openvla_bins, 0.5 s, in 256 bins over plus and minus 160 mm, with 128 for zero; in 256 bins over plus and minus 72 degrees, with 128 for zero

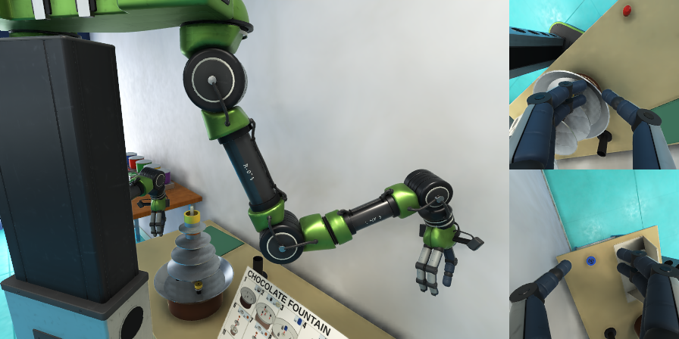R 435 270 669, -4 100 1, -85 -3 -52, 64, tips 0 -41 145, 12 40 146, -12 40 147. L -388 254 1152, 1 100 3, 0 -3 100, 21, tips 0 19 145, 12 -19 146, -12 -18 146. Base. Camera 810, 2 -96 -28

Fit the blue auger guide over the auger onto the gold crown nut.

99 214 182 141 114 125 131 128 128 128 128 128 128 128 128 128 128 128 128 128 128 128 43 128 128 128 128 128 128 128 128 128 128 128 128
